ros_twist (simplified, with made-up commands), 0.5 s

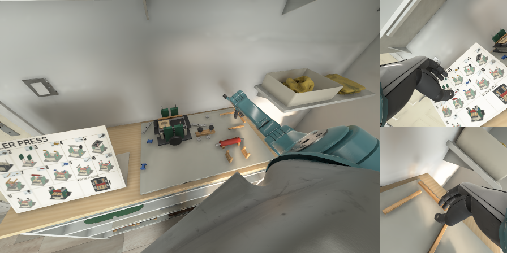R 403 -658 948, 14 -3 -99, -16 -99 1, 23, tips 15 28 124, 24 66 125, 6 66 125. L 449 294 1184, 43 -20 -88, -80 37 -47, 40, tips 15 -19 124, 24 -75 125, 6 -74 125. Base. Head -36 47. Camera 94 -47 1502, 55 -40 -73, -59 -81 0

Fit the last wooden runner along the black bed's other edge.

right_twist: {linear: {x: -0.051, y: -0.074, z: -0.015}, angular: {x: -0.01, y: 0.02, z: -0.34}}
right_gripper: {position: 0.024}
right_thumb: {thumb_x: 0.000, thumb_y: -0.006, thumb_z: 0.002}
right_index: {index_x: 0.000, index_y: 0.004, index_z: 0.002}
right_middle: {middle_x: 0.000, middle_y: 0.002, middle_z: 0.004}
left_twist: {linear: {x: 0.000, y: 0.000, z: 0.000}, angular: {x: 0.00, y: 0.00, z: 0.00}}
left_gripper: {position: 0.040}
left_thumb: {thumb_x: 0.000, thumb_y: 0.000, thumb_z: 0.000}
left_index: {index_x: 0.000, index_y: 0.000, index_z: 0.000}
left_middle: {middle_x: 0.000, middle_y: 0.000, middle_z: 0.000}
cmd_vel: {linear: {x: 0.000, y: 0.000}, angular: {z: 0.000}}
head: {pan: 0.00, tilt: 0.00}
